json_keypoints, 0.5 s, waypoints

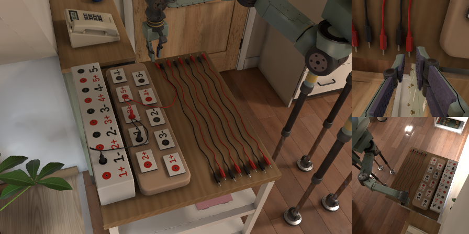R 758 -314 51, 0 -5 -100, 99 13 -1, 18. Base. Camera 1041 749 920, -23 -62 -75, -95 30 4
{"arm": {"points": [758.5, -308.0, 171.1, 739.5, -316.9, 51.4, 777.0, -311.9, 51.1]}, "base": [0.0, 0.0, 0.000]}

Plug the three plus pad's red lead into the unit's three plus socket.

{"arm": {"points": [758.1, -308.0, 135.0, 739.7, -317.3, 15.2, 777.1, -312.0, 15.0]}}
